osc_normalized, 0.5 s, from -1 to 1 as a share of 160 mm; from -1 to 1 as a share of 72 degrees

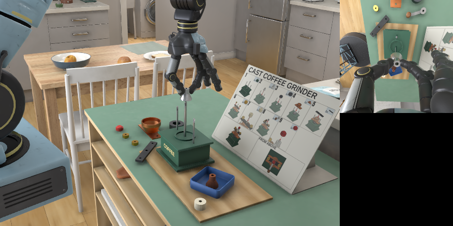R 690 154 1042, 0 0 -100, 98 -22 0, 12, tips 0 -18 175, 30 96 176, 0 17 177, -30 99 175. Camera -69 -703 1445, 58 71 -39, 78 -63 0

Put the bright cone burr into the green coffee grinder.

[-0.019, 0.001, -0.063, -0.004, -0.027, 0.000, 1.00, 0.000, 0.000, 0.000, 0.000, 0.000, 0.000, 0.000, 0.000, 0.000, 0.000, 0.000, 0.000]
